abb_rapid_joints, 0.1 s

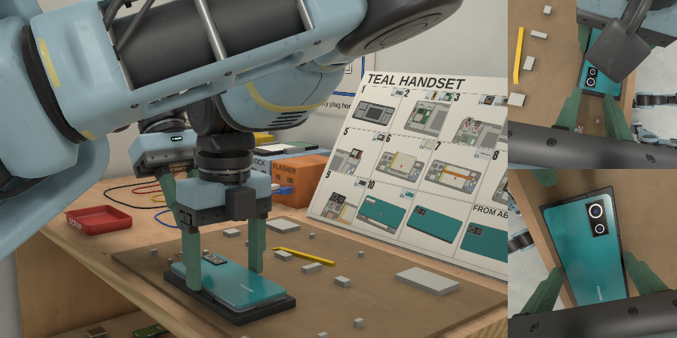R joints -31 139 55 123 99 -66 -3, 431 -189 838, 0 0 -100, 97 -23 0, 82. L joints 112 16 -78 95 -84 68 -26, 470 -92 885, -12 -56 -82, -98 21 0, 30. Torso joints 330. Base. Camera -87 -682 1122, 74 64 -21, 65 -76 0
T_ROB_R: MoveAbsJ [-30.6,139.1,54.9,122.8,99.2,-65.7,-3.1], vmax, fine, tool0;
T_ROB_R: g_MoveTo 82.2;
T_ROB_L: MoveAbsJ [111.8,16.0,-78.1,95.2,-84.0,67.7,-26.5], vmax, fine, tool0;
T_ROB_L: g_MoveTo 30.1;
Set_torso [329.8];
Set_base [0.0,0.0,0.0];

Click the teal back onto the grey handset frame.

T_ROB_R: MoveAbsJ [-30.4,139.0,55.0,122.7,99.5,-65.9,-3.4], vmax, fine, tool0;
T_ROB_R: g_MoveTo 88.2;
Set_base [0.0,0.1,0.0];
